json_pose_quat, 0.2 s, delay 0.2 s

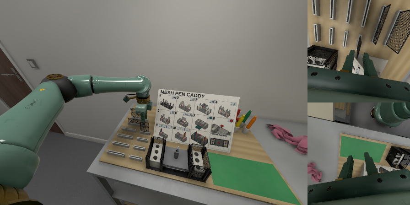R 434 -327 281, -1 0 -100, -58 81 0, 29. L 526 255 143, 0 1 -100, 98 19 0, 23. Base. Camera 150 35 546, 76 33 -56, 39 -92 0
{"right": {"position": [0.434, -0.327, 0.281], "rotation": [0.005, 0.304, -0.953, 0.000], "gripper": 0.029}, "left": {"position": [0.526, 0.255, 0.143], "rotation": [0.005, -0.637, -0.771, -0.004], "gripper": 0.023}, "base": [0.000, 0.000, 0.000]}

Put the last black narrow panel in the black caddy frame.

{"right": {"position": [0.434, -0.327, 0.280]}, "left": {"position": [0.527, 0.254, 0.100]}}
